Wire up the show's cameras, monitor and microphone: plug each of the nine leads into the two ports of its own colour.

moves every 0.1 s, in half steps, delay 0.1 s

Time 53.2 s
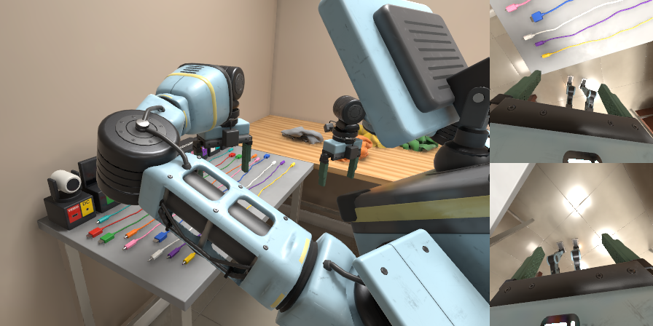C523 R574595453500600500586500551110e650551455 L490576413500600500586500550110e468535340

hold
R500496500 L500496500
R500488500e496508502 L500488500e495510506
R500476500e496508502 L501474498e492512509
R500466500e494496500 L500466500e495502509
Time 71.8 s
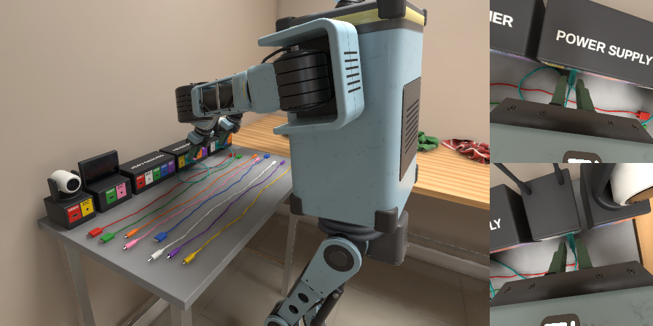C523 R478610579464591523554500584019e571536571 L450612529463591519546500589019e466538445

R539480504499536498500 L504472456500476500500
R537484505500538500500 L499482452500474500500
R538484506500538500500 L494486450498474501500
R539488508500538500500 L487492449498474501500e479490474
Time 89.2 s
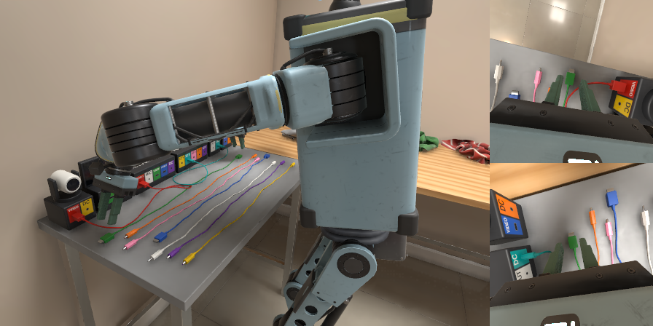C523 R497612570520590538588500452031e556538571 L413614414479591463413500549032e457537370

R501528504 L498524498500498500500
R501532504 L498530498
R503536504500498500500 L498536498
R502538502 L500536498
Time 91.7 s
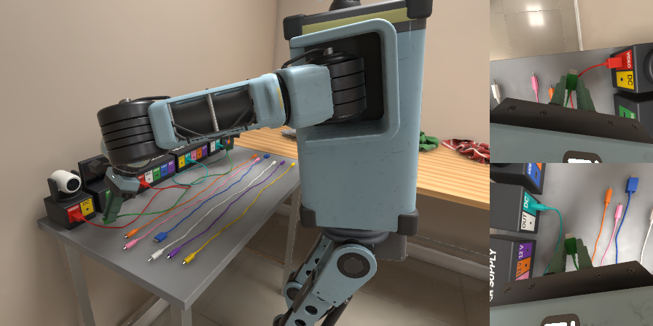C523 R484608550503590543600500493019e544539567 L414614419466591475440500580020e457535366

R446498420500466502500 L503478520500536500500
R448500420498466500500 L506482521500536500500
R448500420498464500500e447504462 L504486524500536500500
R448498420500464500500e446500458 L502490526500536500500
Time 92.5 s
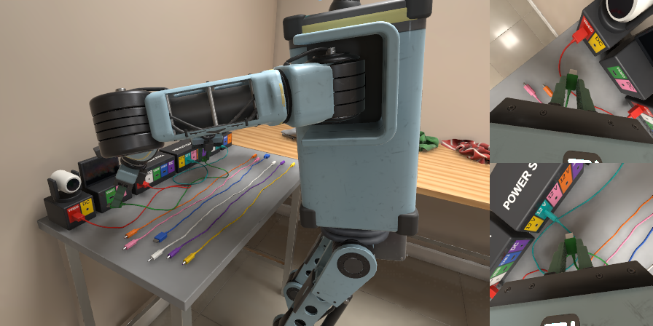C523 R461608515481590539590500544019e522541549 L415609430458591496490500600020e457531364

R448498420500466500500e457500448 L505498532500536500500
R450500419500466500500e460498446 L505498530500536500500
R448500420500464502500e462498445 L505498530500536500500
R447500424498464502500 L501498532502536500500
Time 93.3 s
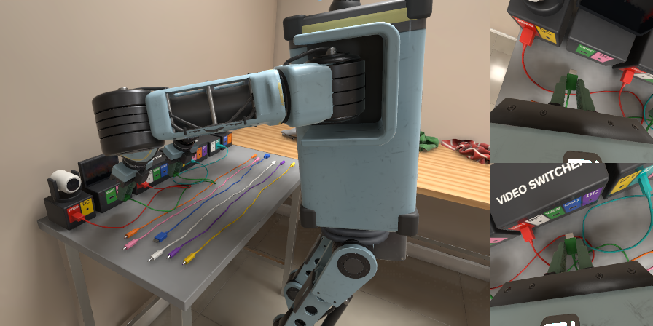C523 R438613490465590525557500582019e509543529 L414613444462591518543500590020e456532367

R467524512500482500500 L475528522500518500500
R481512509 L484512513
R492506503 L492504503500502500500
hold
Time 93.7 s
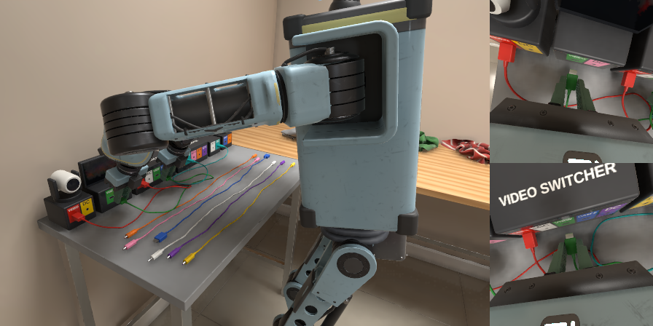C523 R433617492464591522550500586019e509544527 L410617447464591521550500587020e456534372

hold
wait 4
R494500503500498500500 L494502503
R487500506 L491504508498500502500
R485500509 L489504510
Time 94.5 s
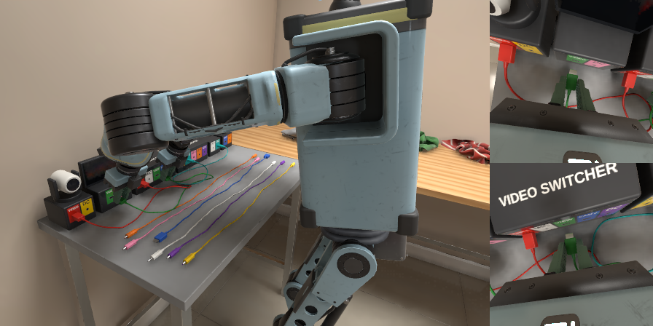C523 R432617492463591522550499587019e509544527 L409617448464591521550500587020e457534373

R485498509 L487502508
R485498509 L485500507
R485500507 L485498509
R483500509 L483500509
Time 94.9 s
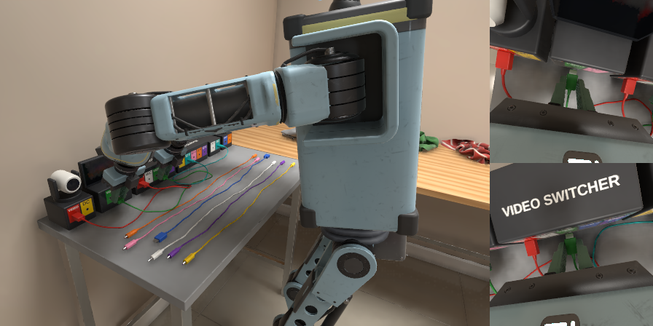C523 R429617494463591521550500587019e508544525 L406617450463590521550501587020e457535376

R480500512 L482500511
R474500515 L474500515
R468500517503500504500 L471500519
R472500515 L472500517
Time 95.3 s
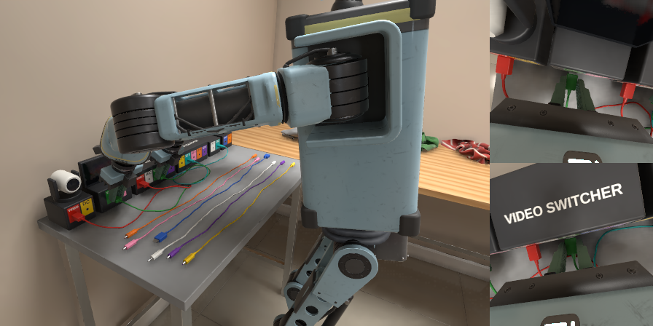C523 R427617495465591521550499587020e507544523 L404617450464591519550501587020e457536380

Re495492497
hold
R474500515501500506500
hold
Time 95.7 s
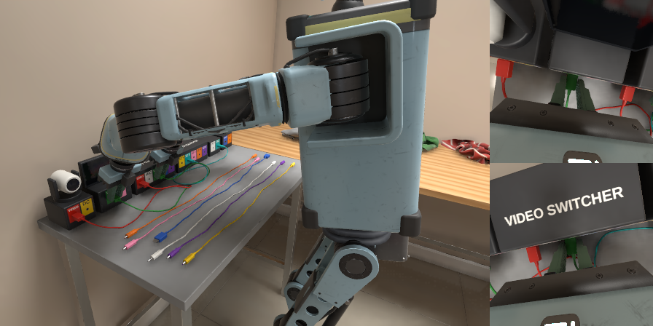C523 R427617495465591521549499587019e507543523 L404617451464591519550501587020e457536380

hold
hold
hold
hold
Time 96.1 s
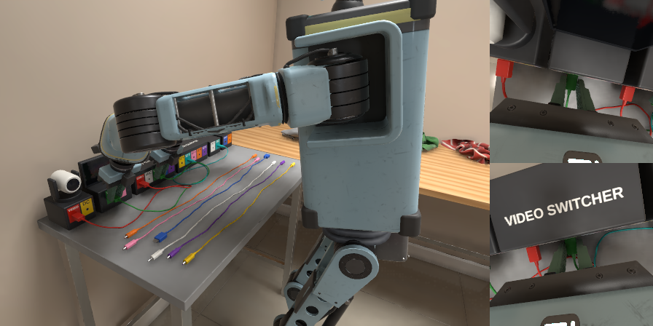C523 R427617495466592521549499587019e507543523 L404617451464592519550501587020e457536380

hold
hold
R482500511 L486500511
R489500506 L491502508
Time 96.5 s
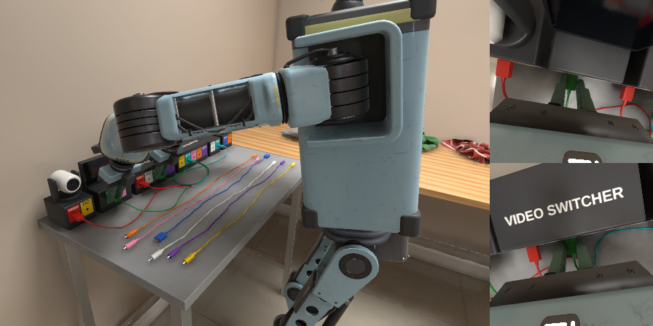C523 R427617495465592521549499587019e507543523 L404617451464591519550501587020e457536380

R496500503 L497500505
R504500499 L502500502
R504500499 L504500501
Le498494500
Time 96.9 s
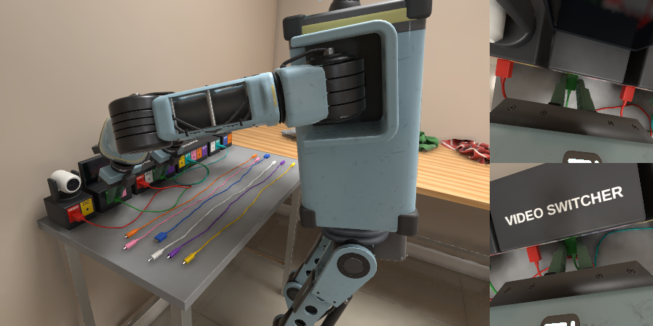C523 R427617495463590521549500587019e507543525 L404617451463591520550501587020e457535378

R504500499 L502500502
hold
hold
hold
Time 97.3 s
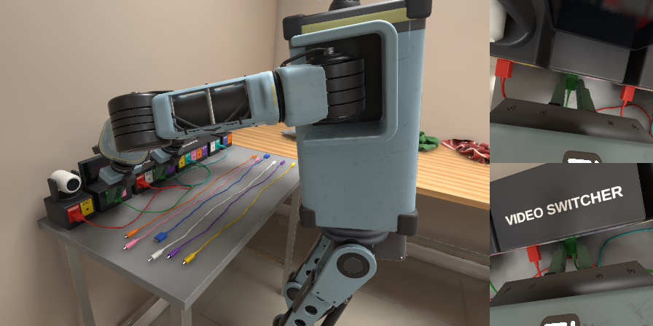C523 R427617495462590522549500587019e508543525 L404617451462590521550501587020e457535378

hold
hold
hold
R500500500500500500500
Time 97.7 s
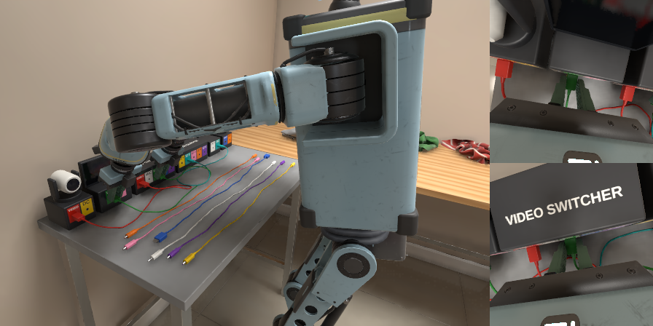C523 R427617495462590522549500587019e508543525 L404617451462590521550501587020e457535378

hold
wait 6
R500500500500500500510 L504500499500500498510
R500500500500500500507 L504500499500500498507
hold
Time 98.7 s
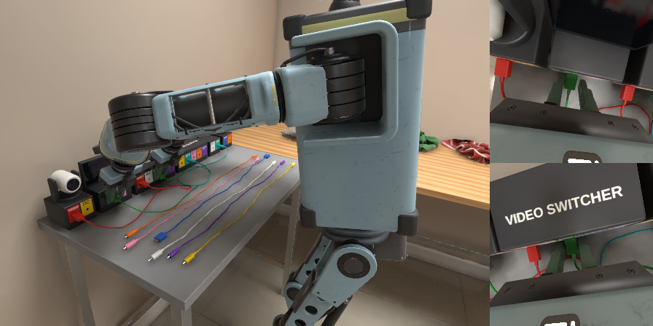C523 R427617495462590522549500587026e508543525 L404618451463591521550501587027e457535378

R504492497 L502492498
R511482494500502498500 L507482495500498500500
R519470495500506498500 L514468487500492500500
R526462498500514498497 L522460476500482500497
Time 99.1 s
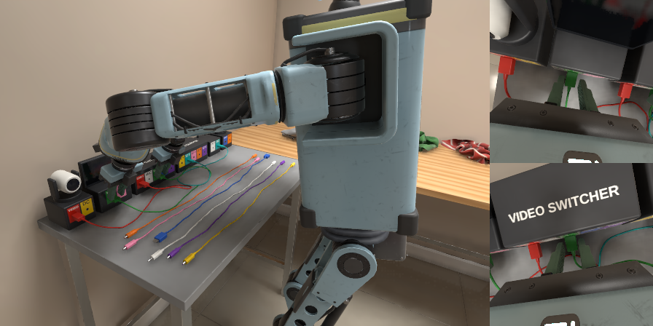C523 R429613494463590522551499586026e508542526 L406614450463591520548501588027e456532375

R531466503500520500500 L526460461500472500500
R532474509500522500500 L530470450500464500500
R533482517500524500500 L527478443500462500500
R533484517500526500500 L524486437500462500500e504486461
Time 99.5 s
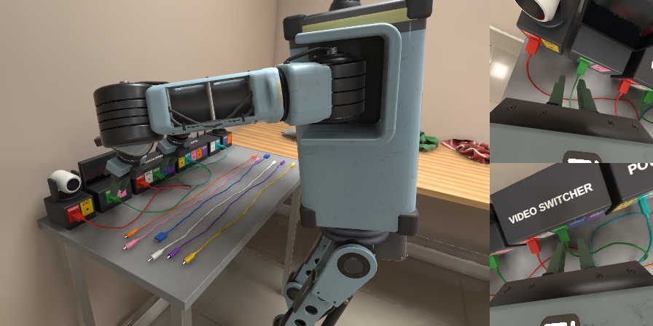C523 R436607496467590528564500577023e509540531 L412607440459590510525500597024e456528366

R532488521500526498500 L521492434500460500500
R531492525500524498500 L519496434500460500500
R529496530500524500500e510496521 L519498432500462498500
R527496530500524500500e510494521 L519498432500462498500
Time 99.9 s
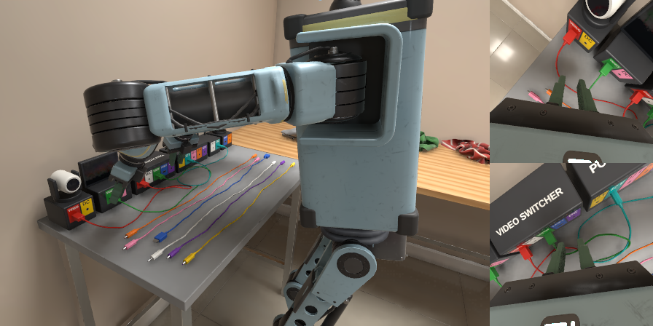C523 R443605501473590533577500564023e511539535 L416605425457590498496500600024e458527357

R527494530500526500500 L519496432500460500500
R530496532500526498500 L521498432500460500500
R528496532500524498500 L521498434500462500500
R528496532500524500500 L521498434500462500500e510496466
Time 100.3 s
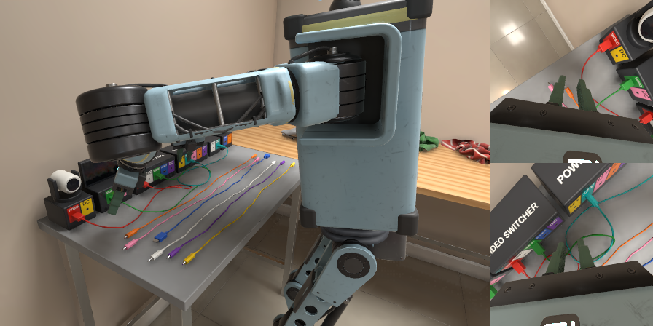C523 R449604507480591537587499549023e514539539 L420605411460590487468500595024e460527349

R527496530500524500500 L519498434500462500500e510494466
R527496530500526500500 L519496432500462498500e514496465
R527494530500526500500 L521496432500460498500
R527494530500524500500 L521496432500460500500
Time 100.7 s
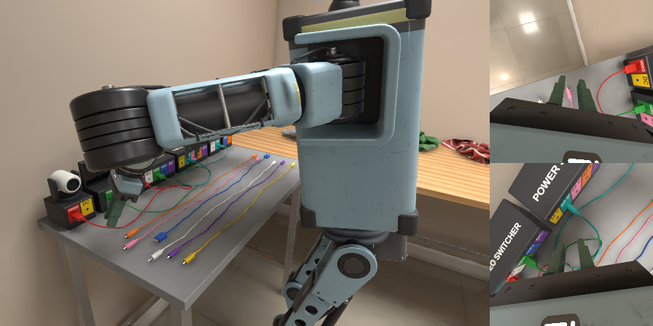C523 R454602514487590541595500531023e517539544 L425604396466591476442500581024e463526341

R529498530500524500500 L523500433498462500500
R530496532500526500500 L521496434500462500500
R529496530500526500500 L524496435500462500500
R527496530500524500500e514494520 L523498433500462500500
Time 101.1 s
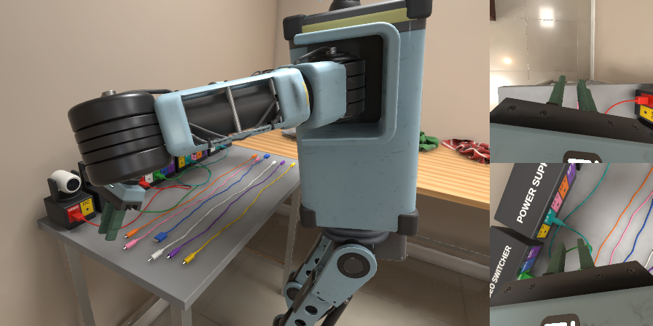C523 R461602520494590542599500513023e521540548 L430603382474591467421499561024e468526332

R527496530500524498500 L523498433500462498500
R530498532500526498500 L522500436500460498500e523490468
R532508533500526500500 L520508438500460500500
R535520537500524500500 L521520442500462500500
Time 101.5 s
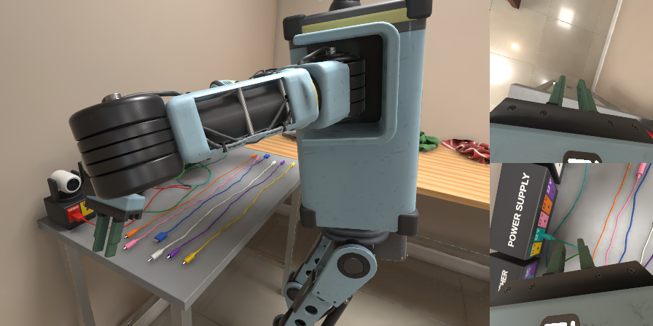C523 R467602527502591542600500494023e525540552 L434603368484591461407499536024e473525325

R530526532500520500500 L518526452500468500500
R522520523500514500500 L511520468500478500500
R513512514500508500500 L507514483500488500500
L503506493
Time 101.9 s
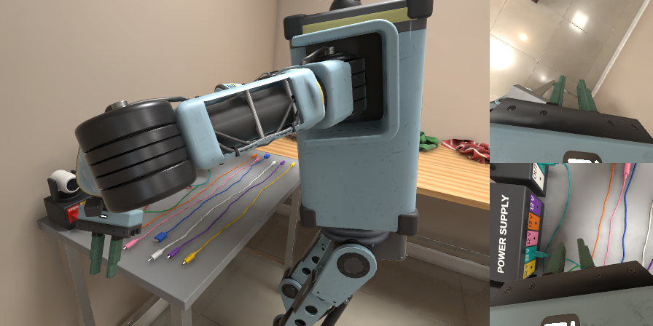C523 R472606532507591542599500483023e529542555 L437608360492591459402500519024e476527322

hold
L500500500500500500500
hold
B500498495
B500494482
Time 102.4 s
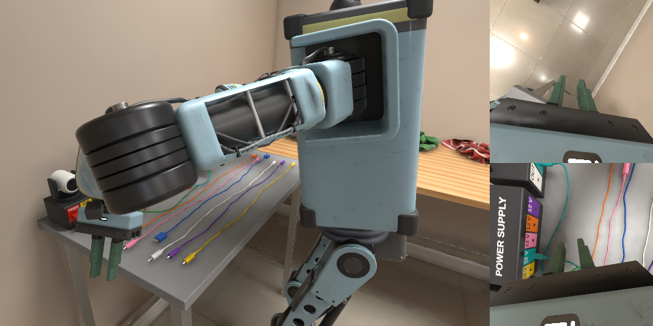C523 R473606533507591542598500483023e530542555 L437608361492591459402500519024e476527322

B499489464
B499484448
B498481438
B498479434
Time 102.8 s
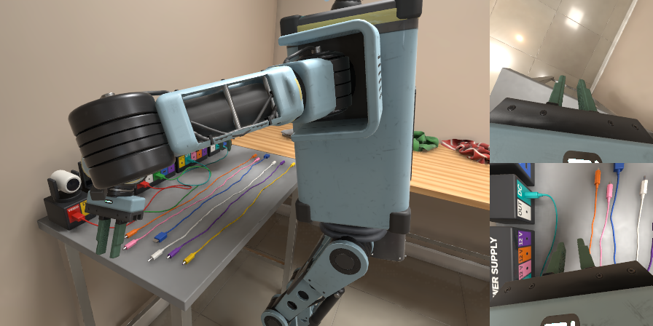C523 R490606550513591540595500469023e549542564 L431608385486591460405500532024e463527341

B498480436
B499482443
B499486455
B499491471
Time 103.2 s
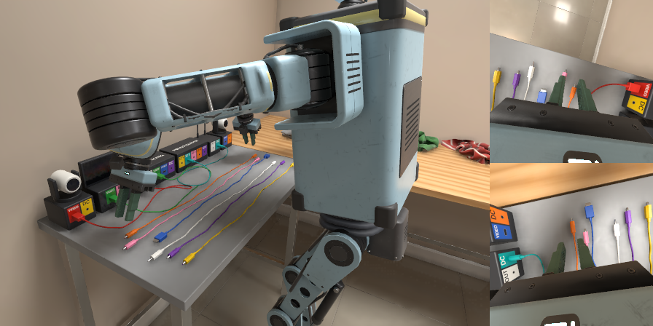C523 R515606568520591537588500453023e575542572 L428608415480591463412500548024e452527366

L499500498 B500497488
hold
hold
hold
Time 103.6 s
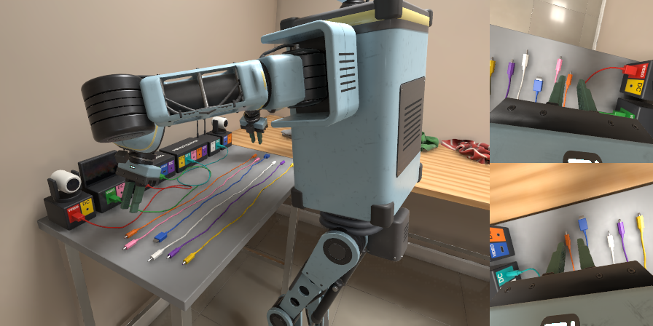C523 R517606569520591537588500452023e578542572 L427608418479591464413500550024e451527369

hold
hold
hold
hold
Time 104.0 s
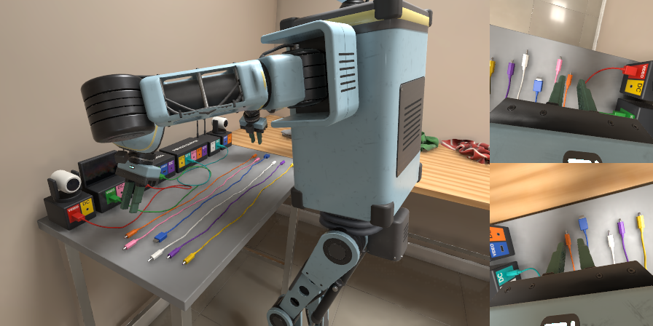C523 R517606570521591537587500452023e578542572 L428608419479591464413500550024e451527369

hold
hold
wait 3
R497510504 L500510500
R498520508 L500520500
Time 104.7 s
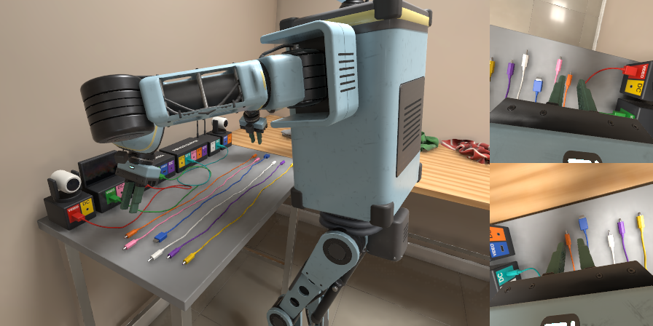C523 R517607570520591537587500452023e578543572 L427608419479591464413500550024e451527370

R496532514 L500534500
R492538518 L498542501
R494544517 L498544501
R496544514 L498544501
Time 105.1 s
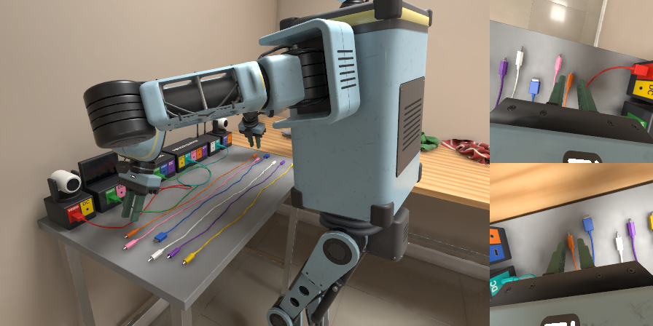C523 R516615573521591537587500451023e577546570 L427617419479591464413500550024e451530372

R498540508 L500542500
R499538503 L499540498
R500530500 L499532498
R501522502 L500522500
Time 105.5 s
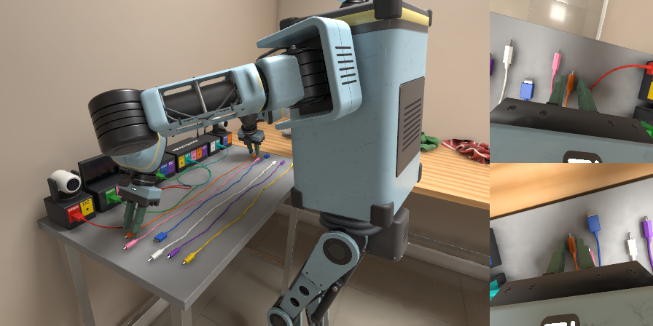C523 R516623574521591537587500451023e576550568 L427625418479591464413500550024e451534375

R501512502 L500512500
R500504500500502500500
hold
hold
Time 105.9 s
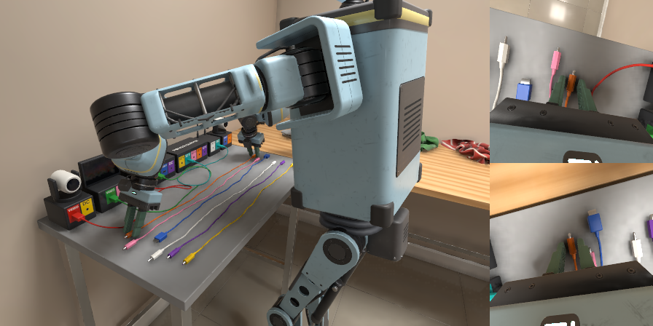C523 R516624575521591537587500451023e576550567 L427627418479591464413500550024e451535375

R500500500500500500476 L500500500500500500476
hold
hold
hold
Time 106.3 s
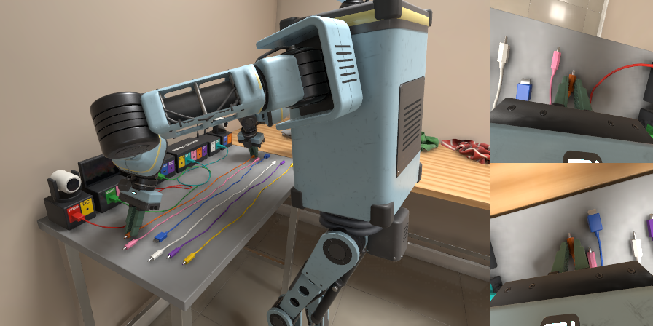C523 R516624574521591537587500451011e576550567 L427627418479591464413500550011e451535375

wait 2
R500490500500498500500e501488506 L500488500500502500500
R500478500500496500500 L502472504500504500500
R497466504500488500500 L506450519500512500500e496476497
R496466509500478500500 L513438536499522498500e492472507
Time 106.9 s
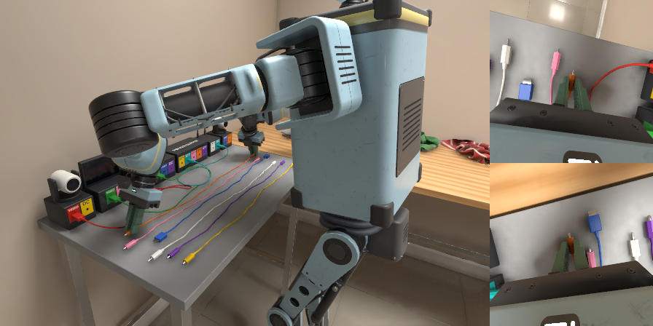C523 R516621574520591537588500453011e577548569 L427623419478591464415500552011e451532374

R493470513500472500500 L521438559500528500500
R493480513500470500500 L529452578498530501500
R493480516500468500500 L532470592498532501500
R493480516500466500500 L534488600499534498500e484506575
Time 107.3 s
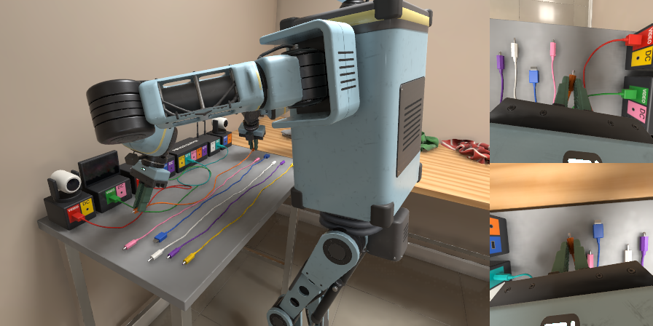C523 R514615577512590541596500472011e580544572 L432611433471591469427500569011e448530382

R492480514500466500500 L536496603500534500500e486508583
R490480515498468501500 L537498605500532500500e491508587
R492482514500468500500 L539500604502532499500e497510586
R492480514500468500500 L537498605502532499500e502508586
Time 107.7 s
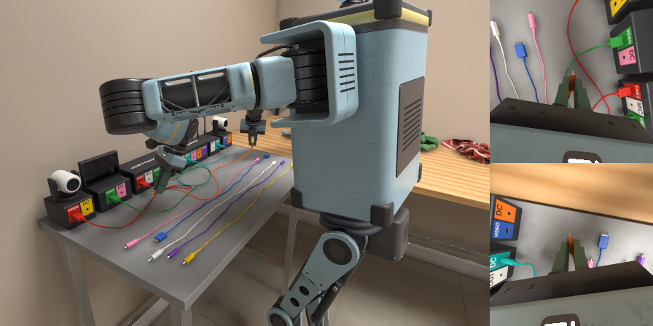C523 R513611580501591542600500497011e584540575 L440610455465591477446501584011e446532400

R492484514500468500500 L537500605502532499500e507508587
R491490516500466500500 L539500604500532500500e512508587
R488492520500466500500 L539498604500534500500e515506585
R487498521500468500500 L539498604500534500500e520506582
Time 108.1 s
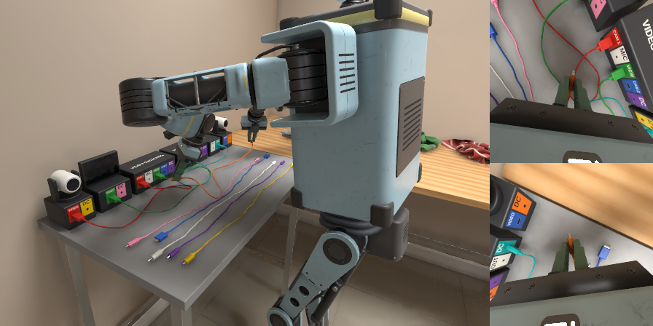C523 R510608584491591541598500522011e588537577 L448610478460591486468500595011e448533419

R487498521500468500500 L539498604502532499500e525504582
R484496520500468500500 L539498604502532499500e530502579
R487500521500468500500 L539500604500532500500e534504579
R487498521501468502500 L539500604500532500500e540504576
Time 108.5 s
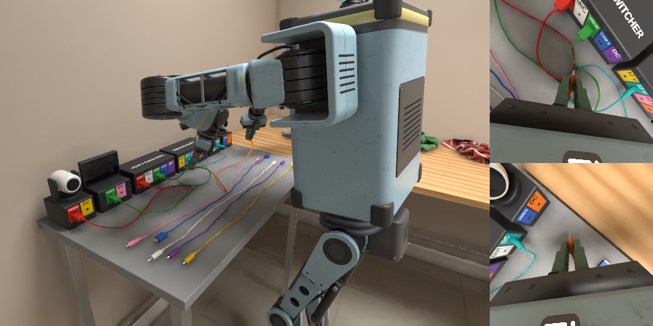C523 R507607588482591538590499544011e590535578 L457610500459591496492501600011e455534437

R488498520498468501500 L541500603502534499500e542502573
R486496519498466501500 L541498603503534501500e546500571
R487500518500468500500 L539498604503532501500e552502570
R486502519500468500500 L537502601500532500500e555506566
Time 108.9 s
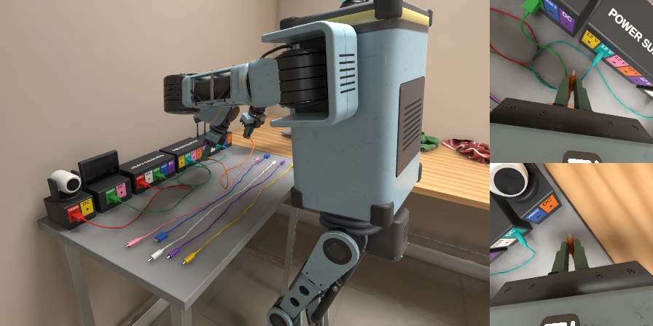C523 R505607592473591532576500565011e593534579 L465610523459591507517500599011e465535452

R479510523501468502500 L521512589500534500500e551510552
R471528525501468502500 L506528572502532499500e544518538
R462534523502470499500 L484534554502530499500
R461538521502474499500 L472540536502526499500
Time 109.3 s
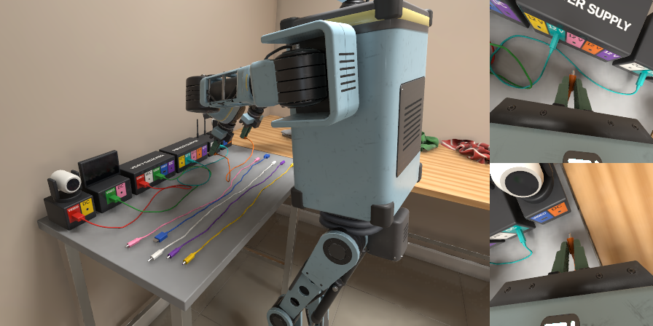C523 R499611598466591525559500581011e589535577 L469613541462591516540500592011e475538461

R470526516500484500500 L472530520503516501500
R482512510501492502500 L482516510500508500500
R493502504 L493504504500502500500
R498502501
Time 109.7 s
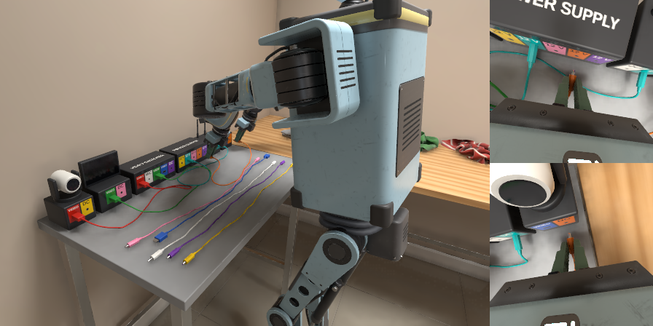C523 R494616600463591521550500587011e584538576 L464618545464591521550500587011e478541462

hold
hold
hold
hold
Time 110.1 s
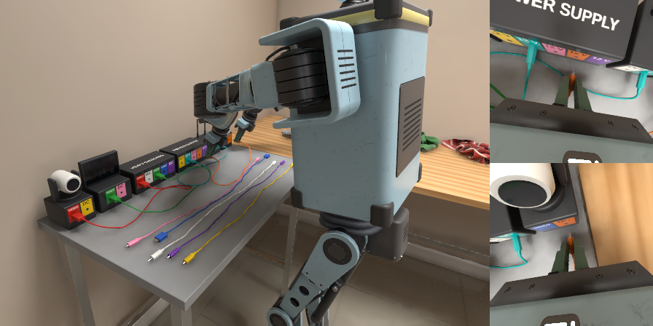C523 R494616600463591521550500587011e584538575 L464618545464591521549500587011e477541462

hold
R495498503499498498500 L490500503
R489498504 L483500507
R485498506 L482500508
R488500507 L482500510
